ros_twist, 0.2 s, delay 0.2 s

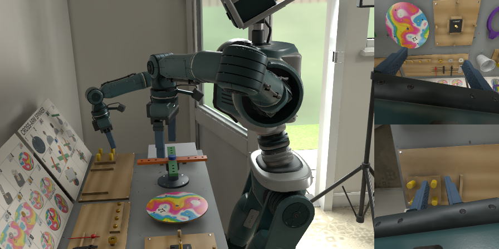R 532 -330 913, -25 -4 -97, -18 98 1, 32. L 318 229 1108, 0 0 -100, 27 96 0, 110. Base. Camera 321 1279 1507, -5 -95 -31, -100 7 -3

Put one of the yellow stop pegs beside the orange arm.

right_twist: {linear: {x: 0.004, y: -0.002, z: -0.006}, angular: {x: 0.00, y: 0.00, z: 0.00}}
right_gripper: {position: 0.032}
left_twist: {linear: {x: 0.000, y: 0.000, z: 0.000}, angular: {x: 0.00, y: 0.00, z: 0.00}}
left_gripper: {position: 0.110}
cmd_vel: {linear: {x: 0.000, y: 0.000}, angular: {z: 0.00}}
